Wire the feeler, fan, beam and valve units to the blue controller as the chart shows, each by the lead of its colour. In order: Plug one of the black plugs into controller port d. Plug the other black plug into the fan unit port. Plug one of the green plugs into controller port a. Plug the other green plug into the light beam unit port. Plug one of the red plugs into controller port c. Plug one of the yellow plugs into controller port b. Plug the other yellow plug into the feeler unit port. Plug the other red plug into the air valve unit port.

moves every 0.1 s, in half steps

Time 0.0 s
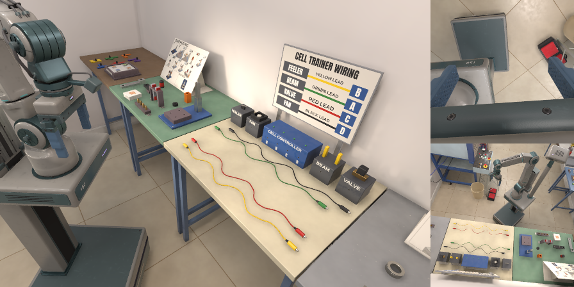C536 R418591374500600500497500400110e345520423

hold
B500500497
B501500487
B502500473
B503500459
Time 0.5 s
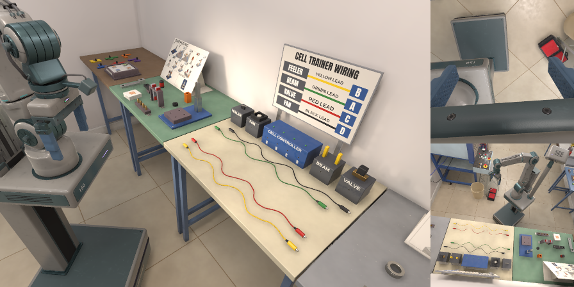C536 R416591370500600500492500400110e345520423

R500500497 B504500448
B505500438
B505500430
B505500424
B506500420
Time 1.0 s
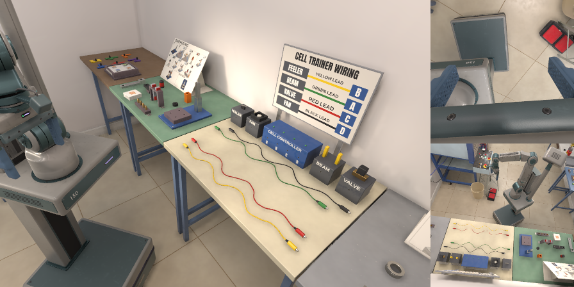C536 R403591354500600500469500405110e347520422

B506500418
R500500500 B506500419
B506500422
B506500427
B505500435
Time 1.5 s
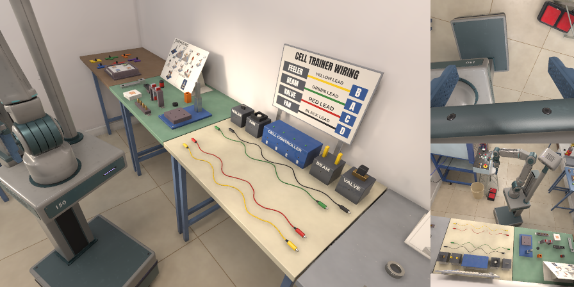C536 R385591340500600500444500417110e349520421

B504500444
B503500456
B503500468
R503500500 B502500482
B502500495
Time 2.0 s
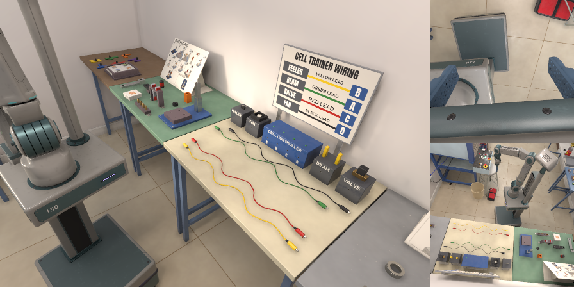C536 R376591335500600500434500424110e350520420

R502500501 B508500507
B519500517
B530501527
R505502496 B541501535
B550502543
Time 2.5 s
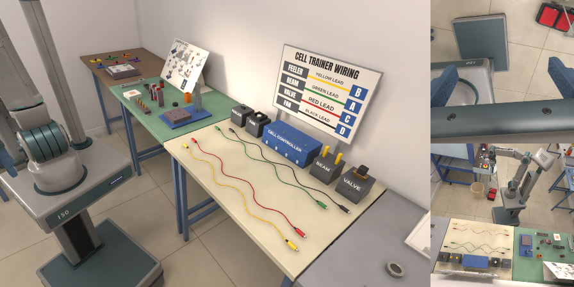C536 R393591330500600500441500419110e359520413

R503500500 B558502548
B563503554
B567503558
B570504561
B570504560
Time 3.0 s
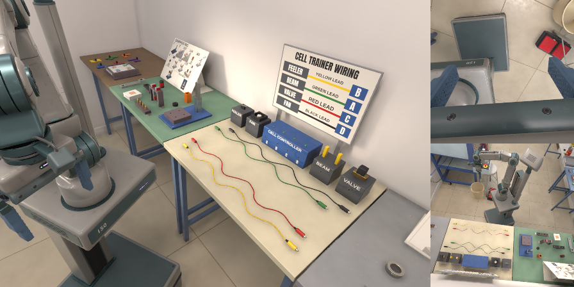C536 R434591321500600500457500410110e388520396

B569504558
B565503554
B559503550
B552503544
B543502537
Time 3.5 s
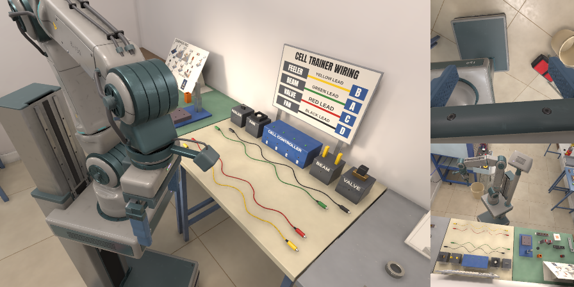C536 R482591321500600500476500403110e419520385

B534501527
B523501518
B511501510
hold
hold
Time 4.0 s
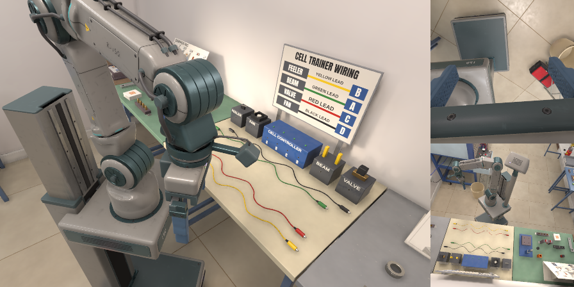C536 R493591323500600500481500402110e429520383

R498500499
hold
hold
hold
R528504516500504497494 B500500500
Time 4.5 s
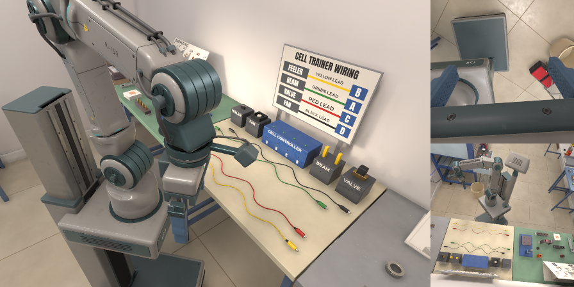C536 R493591323500600500480500402110e429520383

R558508536499508494485
R581514552499512494500
R592516557498514493491
R598520559497516490500
R600522560497516490491
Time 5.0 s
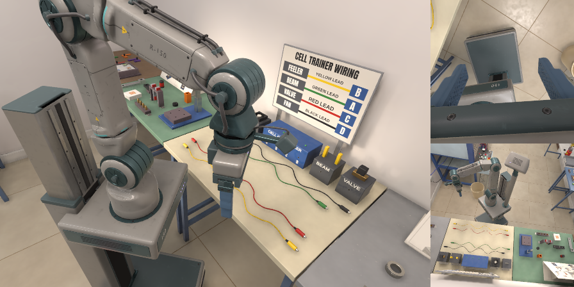C536 R515595336506600497469499405077e435519382

R597524561497514490500
R597526561497514490491
R597528561497514490500
R597530561496516492491
R595532560496516492500
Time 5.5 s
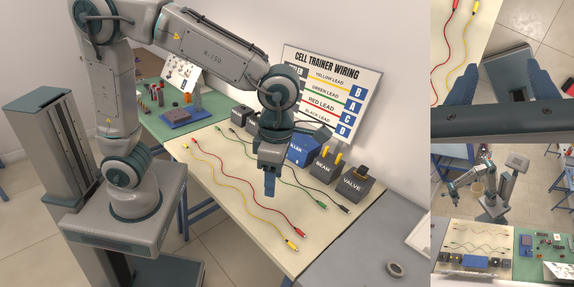C536 R538602350512599493458499409059e450519380

R593534560497514490491
R594534558497514490500
R594536558496514492491
R594540558496516492500
R592542557494516491493
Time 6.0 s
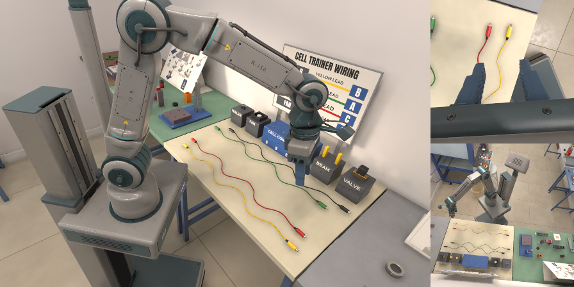C536 R565612368518598488444500417034e469523381

R591544556494514491500
R591546556494514491500
R589548555496514492500
R589550555495514494500
R589554552493516492500
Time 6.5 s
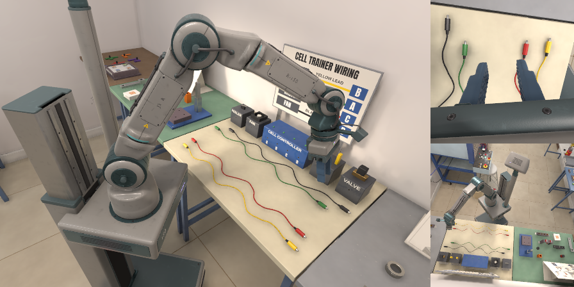C536 R585624381521596482435500424034e491532387

R587558551493516492500
R584560548493514492500
R582564544493514492500
R580570543493514492500
R578574539493516492500
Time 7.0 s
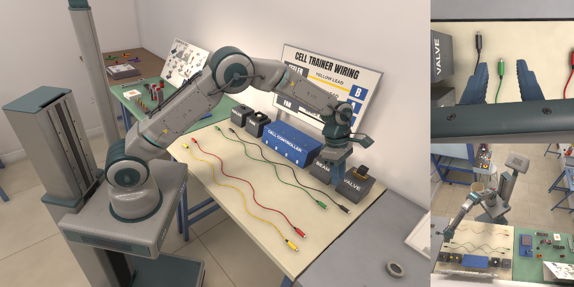C536 R609642395524593472424499435034e512551399

R570580530493514492500
R560584520493514492500
R543576510494510495500
R526560499495506496500
R511534496
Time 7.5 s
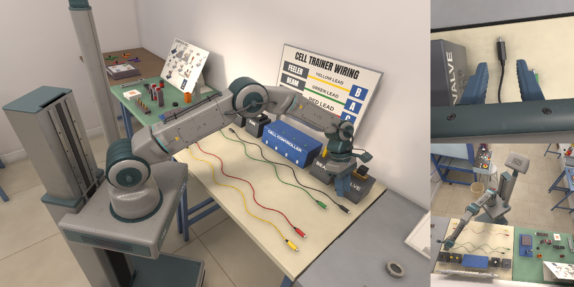C536 R620661399524591465418500442034e525572407

R502510497501502498500
R501500498
R501498498500500500500
hold
R500502500
R502516494500498500500
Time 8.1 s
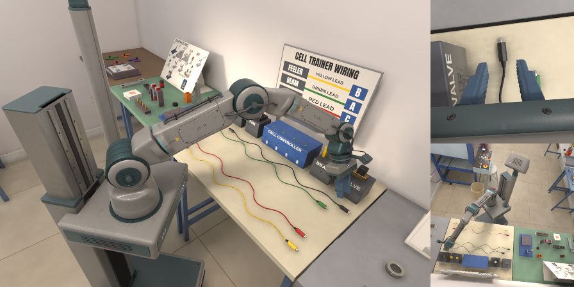C536 R621661398524591465418500443034e526574407

R506530489500496500500
R509542484500496500500
R510548483500496500500
R511544486500496500500
R510536487
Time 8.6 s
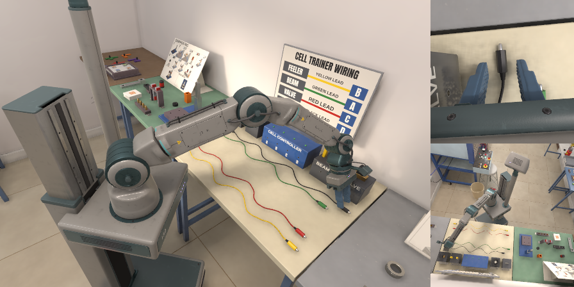C536 R623672395525591466420500440034e529580406

R507524490
R505518494
R502508497
hold
hold
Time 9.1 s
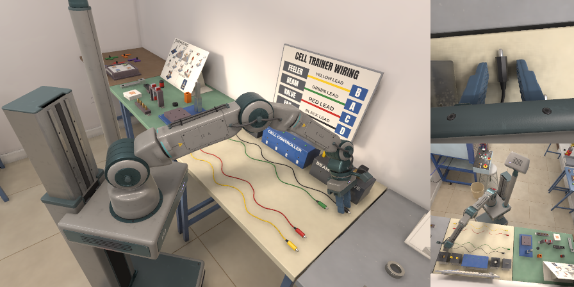C536 R624676393525591466420500439034e530583405

R500500500501500498466
hold
hold
hold
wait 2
R491482496500494500500
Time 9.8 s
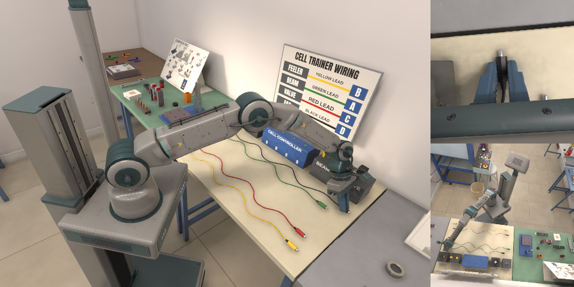C536 R624676394526591467420501439012e530583405

R482466494498486499500
R473454499498476499500
R466456509499468502500
R463460519499464502500
R459464527500464500500
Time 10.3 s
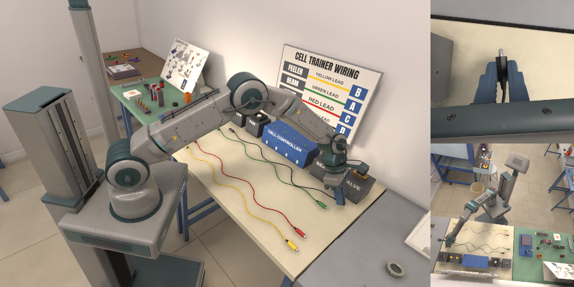C536 R617666395533590472436500423012e522566403

R458470536500462500500
R459476541500462500500
R459482544500462503500
R461486545500462503500
R462488547500464500500
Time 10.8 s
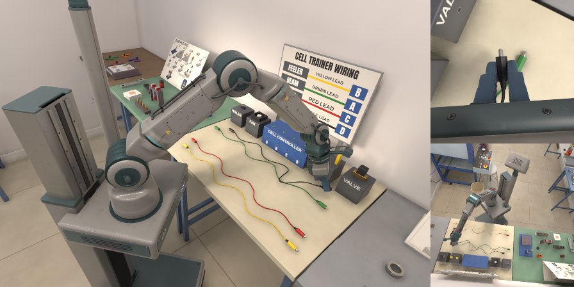C536 R607660406540590485465500406012e513553401

R463490549500464500500
R463492552500462500500
R463496552500462500500
R465498553500462500500
R466500555500462500500
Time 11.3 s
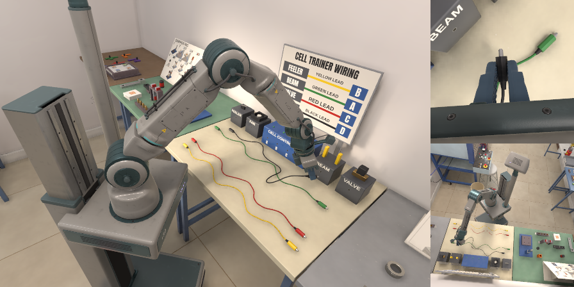C536 R597658419543590499498500400012e508547399

R466500555502464501500
R468502556502464501500
R469506557500462500500
R472510557500462500500
R474514558500462500500
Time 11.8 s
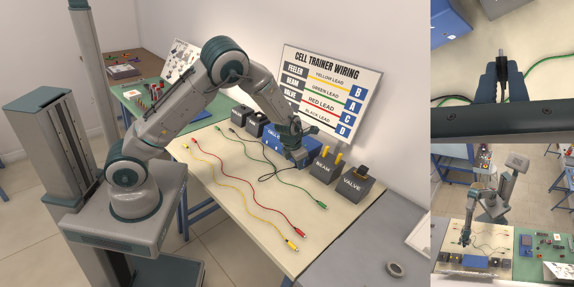C536 R589659434541590514532500405012e507545395

R479516557500462500500
R486520555500464500500
R497524548500468500500
R502526537500476500500
R509524524502484501500
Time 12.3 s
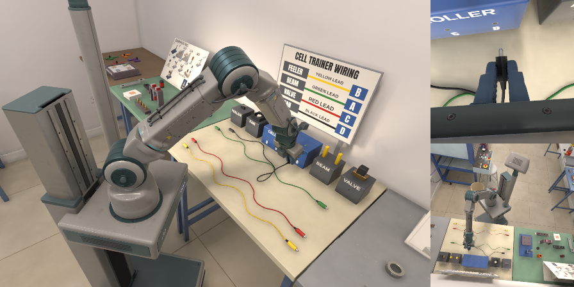C536 R586665447535590524558500418012e514551393

R508514513
hold
hold
hold
R512496504
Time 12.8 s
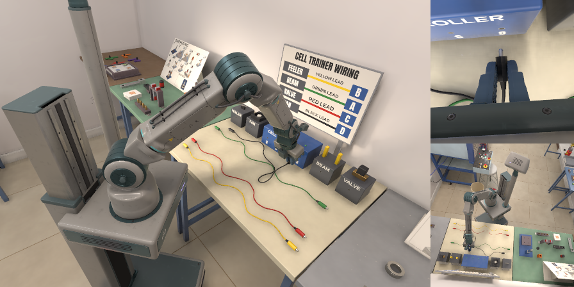C536 R587666449534590526560500420012e516554392

R524494511498500499500
R523496513
R516498512
R513498510
R511500508
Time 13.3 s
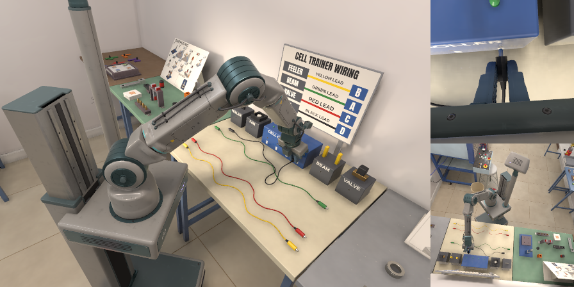C536 R592666451535590526560499420012e518557393

R513500510
R514500511
R516500512
R518500513
hold
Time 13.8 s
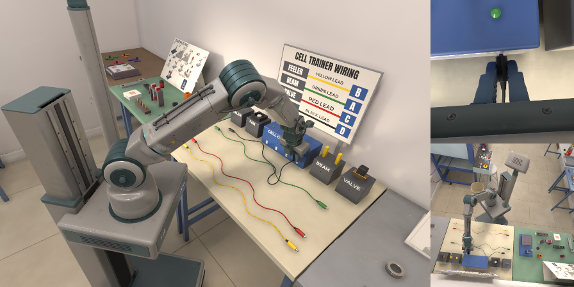C536 R594666453533591525560499420012e519559394

hold
R504498501
R498498496
R496498495
hold
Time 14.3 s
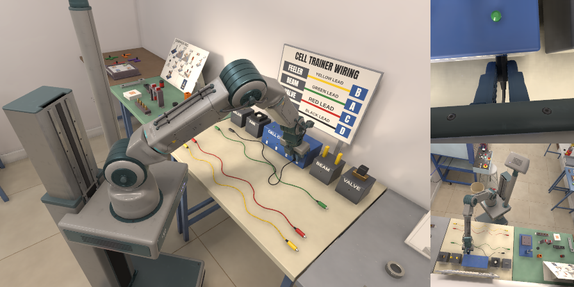C536 R594666453535590526560499420012e519558394

R495498496
hold
R498498499500500500500
hold
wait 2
R500500500
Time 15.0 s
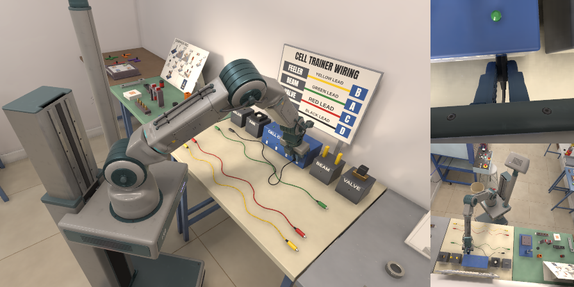C536 R594666453535590526560499420012e519558394

hold
hold
hold
R498500499500500500522
hold
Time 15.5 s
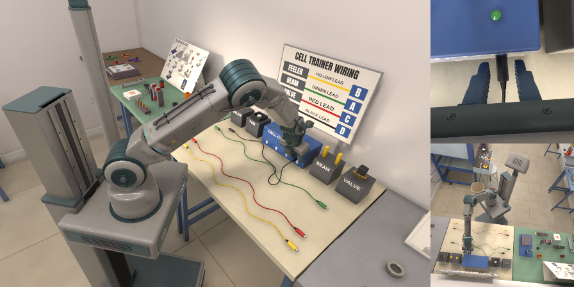C536 R594666453535590526560499420034e519558394

hold
hold
R500498500
R490486500499496502500
R474466501499488502500
R457456510500478500500
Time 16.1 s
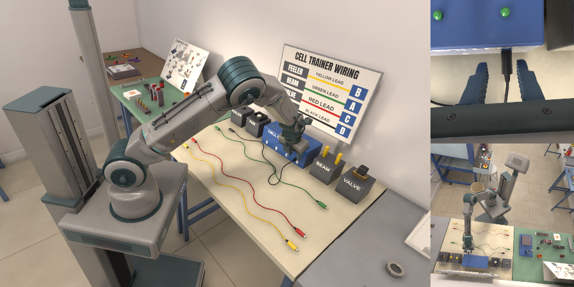C536 R591661453533590527565499424034e518556392

R447460527500468500500
R442470544499462502500
R443478552499460502500
R441484555499460502500
R441488558502460501500
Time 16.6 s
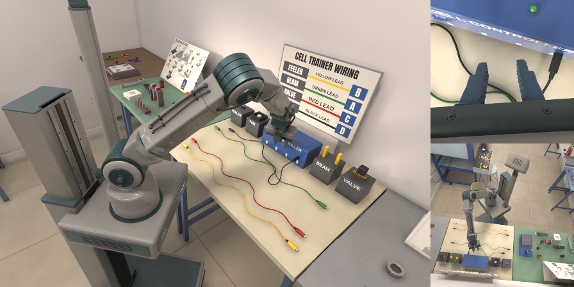C536 R577655464523591535585499447034e515553387

R443492559502460501500
R444494558500460500500
R444496561499458502500
R444498561499458502500
R445500559502460501500
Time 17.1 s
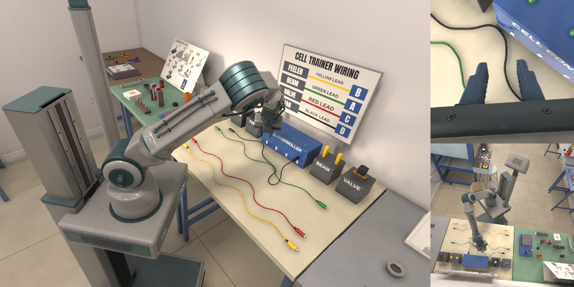C536 R562654479508591541598500481034e519557388

R445500559500460500500e521532516
R444502561500460500500
R446506562499460502500
R447508560499460502500
R447508560500460500500
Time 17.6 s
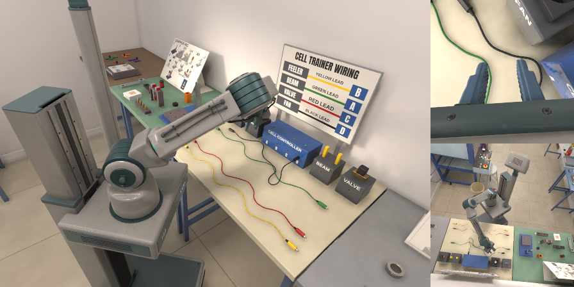C536 R547655496492591541598500520034e524566395

R447510557500460500500
R447512557500460500500
R448518556500462500500
R451522555502462501500
R459528544500468500500
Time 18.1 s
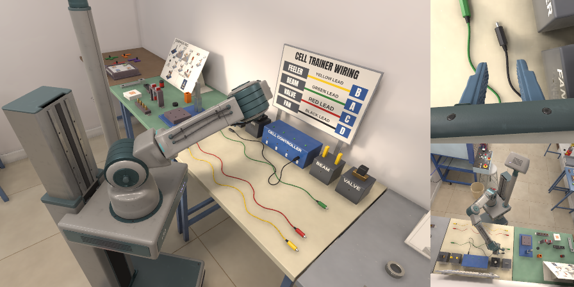C536 R535659510479591536587500550034e526576408

R471532531500476500500
R484524518500486500500
hold
R500500500500498500500
hold
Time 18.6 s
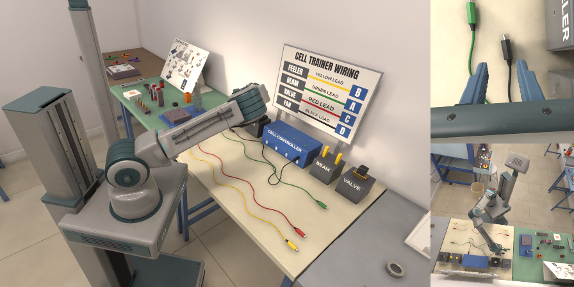C536 R531663514475591533580500560034e527582413

hold
R496508505
R493520512
R491532518
R491538518502500501500
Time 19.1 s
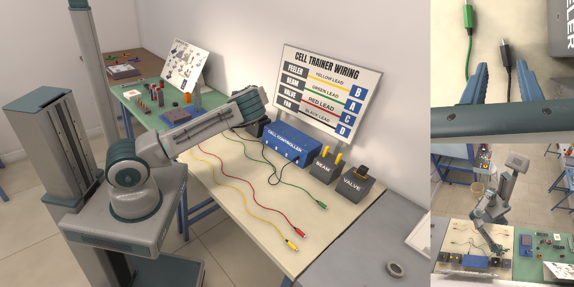C536 R529668517474591533580501560034e527584416

R490538517
R492534514
R493524512
R495516506
R498510503
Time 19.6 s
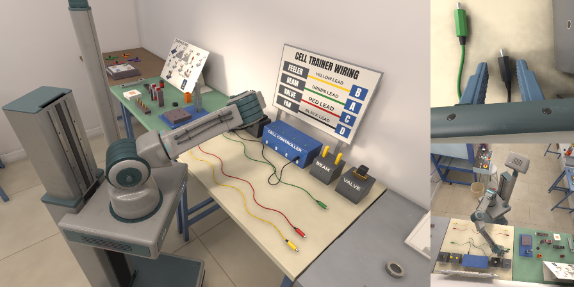C536 R528675520474591533580500560034e527589420

hold
hold
R500500500501500498466
hold
R500500497500500500500
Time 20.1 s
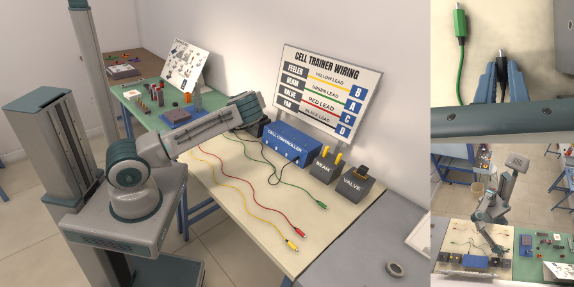C536 R527675520475591534580500560013e527589420

hold
hold
hold
R495486496500506500500e500488493
R489474492500514500500e498470483
R488468489500524500500
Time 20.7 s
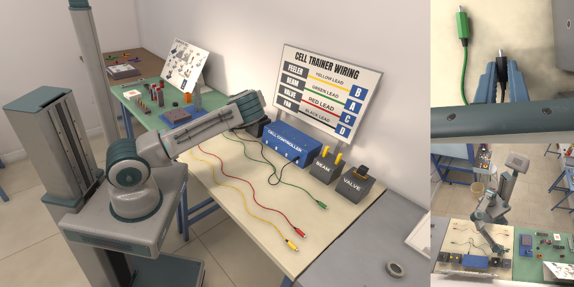C536 R527673519476591535582500557013e527586418

R491472488500532500500
R493474490500536500500
R494472488500536500500
R495472486500536500500
R498472486500538500500
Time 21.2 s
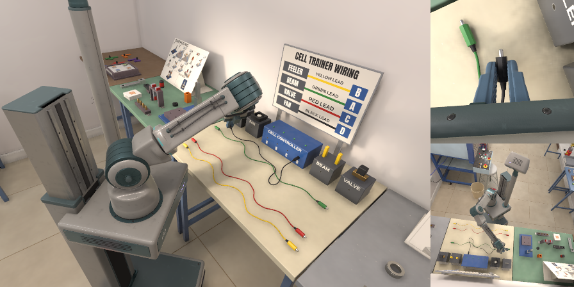C536 R525666516488591540596500529013e521571415

R501474486500538500500
R503474482498538499500
R507476480498538499500
R509478479500536500500
R514484478500536500500
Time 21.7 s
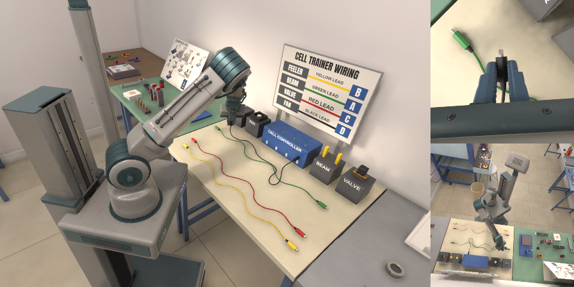C536 R526660512502591542600500495013e510556416

R520488477500538500500
R523492480500538500500
R524496481500538500500
R528502483498538499500
R530504487498538499500
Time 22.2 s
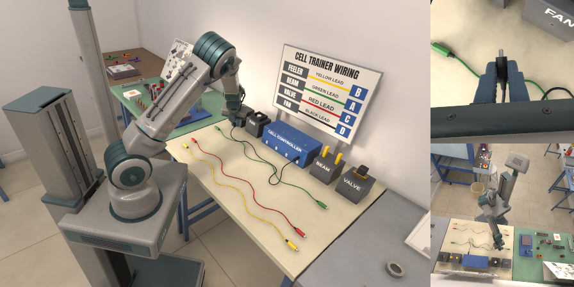C536 R532658506516591539592500462013e500548420

R530508490500538500500
R530514493500538500500
R530516497500538500500
R526518502500536500500
R522518504501534498500
